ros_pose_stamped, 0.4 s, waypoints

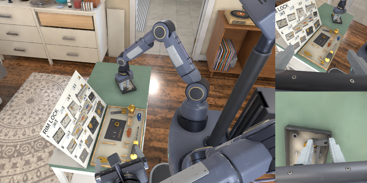R 475 -400 47, 0 0 -100, 71 70 0, 32. L 369 276 391, 32 -80 -50, -89 -43 11, 110. Base. Camera 290 564 948, 7 -72 -69, -99 -12 3
right_pose: {position: {x: 0.4745, y: -0.4004, z: 0.0473}, orientation: {x: -0.385, y: -0.923, z: 0.002, w: 0.002}}
right_gripper: {position: 0.0318}
left_pose: {position: {x: 0.3694, y: 0.2763, z: 0.3914}, orientation: {x: 0.748, y: -0.437, z: 0.394, w: 0.306}}
left_gripper: {position: 0.1100}
base: {forward: 0.0000, left: 0.0000, turn_left: 0.000}

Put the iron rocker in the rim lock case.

right_pose: {position: {x: 0.4744, y: -0.3993, z: 0.0444}, orientation: {x: -0.384, y: -0.923, z: 0.002, w: 0.002}}
right_gripper: {position: 0.0000}
left_pose: {position: {x: 0.3696, y: 0.2762, z: 0.3913}, orientation: {x: 0.748, y: -0.437, z: 0.395, w: 0.306}}
base: {forward: 0.0001, left: 0.0000, turn_left: 0.000}
